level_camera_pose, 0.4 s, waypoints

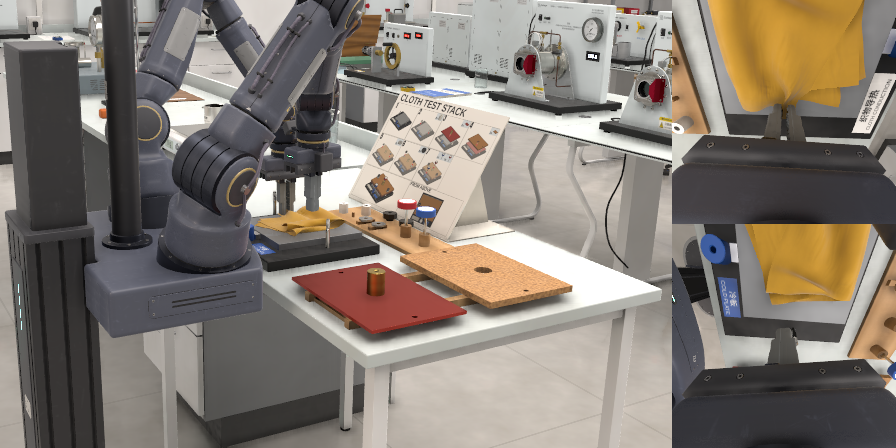R -37 484 1769, 1 100 0, 77 -1 64, 0. L -98 544 1946, 2 100 -1, -89 1 -45, 7. Base. Camera 593, 1 28 96, 100 -2 0
R491621692501600500577499564000 L475636737502600499411501455007 B500500500

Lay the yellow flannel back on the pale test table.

L475634736501600500412501453002
